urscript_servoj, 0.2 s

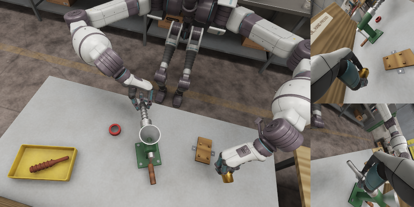R joints 120 44 -72 97 113 -68 -77, 775 -61 957, 39 21 -90, -48 88 -1, 11, tips 22 38 153, 23 83 155, 9 55 79. L joints 140 51 -105 75 116 -51 -53, 931 346 927, 26 13 -96, -45 89 0, 16, tips 23 -33 153, 24 -83 155, 9 -56 78. Torso joints 279. Base. Camera 1186 70 1659, -53 -10 -84, -29 96 7
servoj([2.1018, 0.7600, -1.2588, 1.6894, 1.9741, -1.1928, -1.3471]) # right
rq_move(232) # right
set_thumb([0.022, 0.038, 0.153]) # right
set_index([0.023, 0.083, 0.155]) # right
set_middle([0.009, 0.055, 0.079]) # right
servoj([2.4390, 0.8977, -1.8268, 1.3069, 2.0169, -0.8933, -0.9176]) # left
rq_move(220) # left
set_thumb([0.023, -0.033, 0.153]) # left
set_index([0.024, -0.083, 0.155]) # left
set_middle([0.009, -0.056, 0.078]) # left
set_torso([0.279])
set_base([0.000, 0.000, 0.0000])

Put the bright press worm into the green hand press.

servoj([2.0965, 0.7428, -1.2497, 1.6643, 1.9727, -1.1915, -1.3771]) # right
rq_move(255) # right
set_thumb([0.024, 0.062, 0.145]) # right
set_index([0.027, 0.058, 0.146]) # right
servoj([2.4414, 0.8999, -1.8268, 1.3105, 2.0155, -0.8931, -0.9158]) # left
rq_move(253) # left
set_thumb([0.024, -0.059, 0.145]) # left
set_index([0.026, -0.059, 0.147]) # left
set_base([0.000, 0.000, 0.0001])
